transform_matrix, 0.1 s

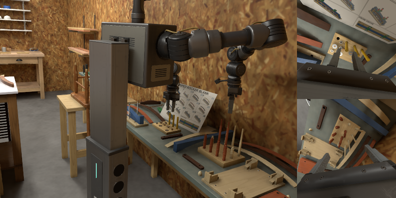R 449 -311 282, 0 0 -100, 86 51 0, 110. L 510 167 131, 0 0 -100, 4 -100 0, 36. Base. Camera -744 -962 667, 65 71 -27, 74 -67 5
right matrix: -0.507 0.862 0.001 0.449 0.862 0.507 -0.002 -0.311 -0.002 0.000 -1.000 0.282; gripper: 0.110
left matrix: 0.999 0.040 0.003 0.510 0.040 -0.999 0.003 0.167 0.003 -0.003 -1.000 0.131; gripper: 0.036
base: 0.000 0.000 0.000

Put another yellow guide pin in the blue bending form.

left matrix: 0.999 0.040 0.003 0.510 0.040 -0.999 0.001 0.168 0.003 -0.001 -1.000 0.111
